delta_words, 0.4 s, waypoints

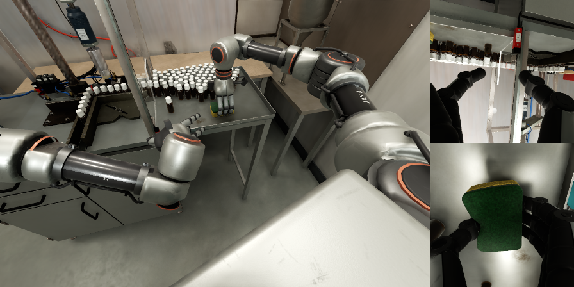R 31 480 615, 1 100 0, 24 0 -97, 45, tips 0 -34 145, 23 28 146, 0 29 147, -23 29 146. L -143 394 384, -34 53 78, -91 2 -42, 45, tips 0 32 145, 23 -103 129, 0 -31 147, -23 -99 132. Camera 1371, 0 76 65, 100 0 0

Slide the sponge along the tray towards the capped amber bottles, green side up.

R right 60 away 14 tipaway 0 close 15t500506499i500497500m500497500r500497500 L right 1 open 1t500501500i500501501m500500500r500497497
